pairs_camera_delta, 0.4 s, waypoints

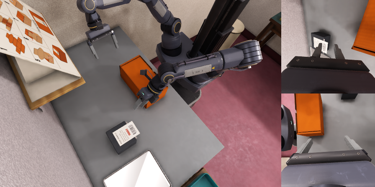R -176 -220 836, 26 74 62, -80 52 -29, 110. L -9 60 783, -52 64 57, 64 -15 75, 40. Base. Camera 1685, 5 -44 -90

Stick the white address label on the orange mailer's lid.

R: position x=+0 y=+0 z=+0 | L: position x=+0 y=+86 z=+5 rotation rx=-1.3 ry=-1.5 rz=+1.6 | base forward=+0 left=+0 turn_left=+0.0
